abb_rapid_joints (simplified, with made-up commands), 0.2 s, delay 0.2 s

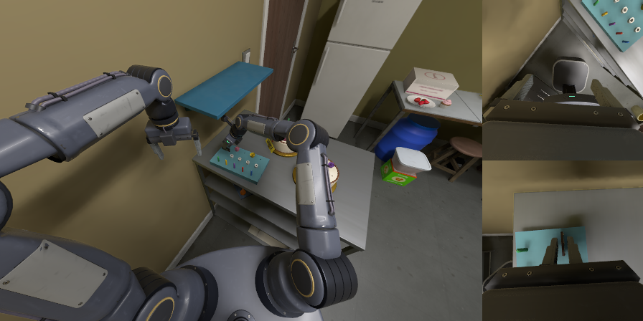R joints -2 64 18 59 -19 42 -38, 687 -13 72, 30 42 -86, 81 -58 0, 17. L joints -28 16 -5 87 -17 86 26, 424 138 309, 0 0 -100, 0 -100 0, 110. Torso joints 535. Base. Camera 50 -10 694, 63 -9 -77, -13 -99 0
T_ROB_R: MoveAbsJ [-1.8,63.6,18.0,58.8,-19.4,41.6,-37.5], v10, fine, tool0;
T_ROB_R: g_MoveTo 17.1;
T_ROB_L: MoveAbsJ [-28.1,15.7,-5.1,86.9,-17.1,85.8,25.7], v10, fine, tool0;
T_ROB_L: g_MoveTo 110.0;
Set_torso [534.9];
Set_base [0.0,0.0,0.0];

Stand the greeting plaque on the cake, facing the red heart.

T_ROB_R: MoveAbsJ [-0.8,65.8,17.8,59.3,-19.5,38.9,-38.1], v50, fine, tool0;
T_ROB_R: g_MoveTo 0.1;
Set_base [0.0,-0.1,0.0];
